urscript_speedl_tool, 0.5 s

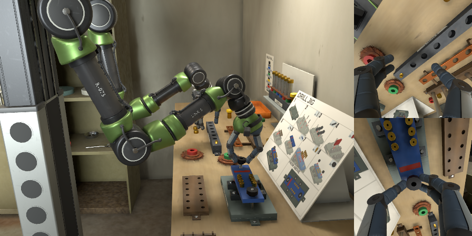R 191 432 967, -14 99 1, -98 -14 14, 22, tips 0 -20 145, 12 21 146, -12 18 147. L 118 430 1339, 0 100 0, 75 0 66, 78, tips 0 48 146, 12 -47 147, -12 -47 147. Base. Camera 531, -1 29 96, 100 4 0

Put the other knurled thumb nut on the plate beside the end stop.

speedl(in_tool([0.002, 0.002, 0.004, 0.25, -0.04, 0.00]), a=5) # right
rq_move(240) # right
set_thumb([0.000, 0.000, 0.000]) # right
set_index([0.000, 0.000, 0.000]) # right
set_middle([0.000, 0.000, 0.000]) # right
speedl(in_tool([0.000, 0.000, 0.000, 0.00, 0.00, 0.00]), a=5) # left
rq_move(96) # left
set_thumb([0.000, 0.000, 0.000]) # left
set_index([0.000, 0.000, 0.000]) # left
set_middle([0.000, 0.000, 0.000]) # left
set_base([0.000, 0.000, 0.000])
